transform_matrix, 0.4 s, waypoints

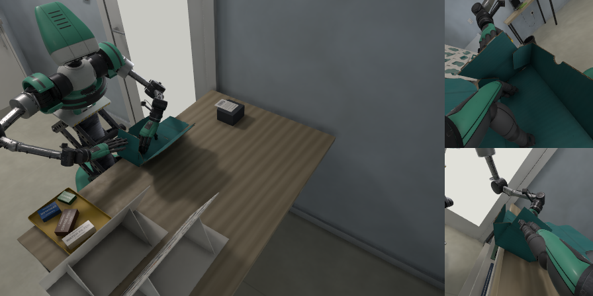R 471 -200 877, 7 37 -92, 14 91 38, 30, tips 55 104 74, 26 143 97, 5 155 100, -17 145 97, -39 121 88. L 515 -1 836, 0 -2 -100, 1 100 -2, 96, tips 16 8 123, 21 -106 124, 4 -107 125, -12 -107 122, -28 -104 102. Base. Camera 1517 -764 1931, -42 59 -69, 82 57 -1
right matrix: -0.988 0.137 0.069 0.471 0.153 0.915 0.374 -0.200 -0.012 0.380 -0.925 0.877; gripper: 0.030; thumb: 0.055 0.104 0.074; index: 0.026 0.143 0.097; middle: 0.005 0.155 0.100; ring: -0.017 0.145 0.097; little: -0.039 0.121 0.088
left matrix: -1.000 0.011 0.001 0.515 0.011 1.000 -0.022 -0.001 -0.002 -0.022 -1.000 0.836; gripper: 0.096; thumb: 0.016 0.008 0.123; index: 0.021 -0.106 0.124; middle: 0.004 -0.107 0.125; ring: -0.012 -0.107 0.122; little: -0.028 -0.104 0.102
base: 0.000 0.000 0.000

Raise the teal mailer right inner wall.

right matrix: -0.989 0.137 0.064 0.471 0.151 0.917 0.369 -0.280 -0.009 0.374 -0.927 0.876; gripper: 0.028; index: 0.026 0.144 0.096; middle: 0.005 0.153 0.101; little: -0.040 0.123 0.085
left matrix: -1.000 0.010 -0.007 0.514 0.010 1.000 0.001 -0.001 0.007 0.001 -1.000 0.828; index: 0.022 -0.107 0.124; middle: 0.002 -0.108 0.126
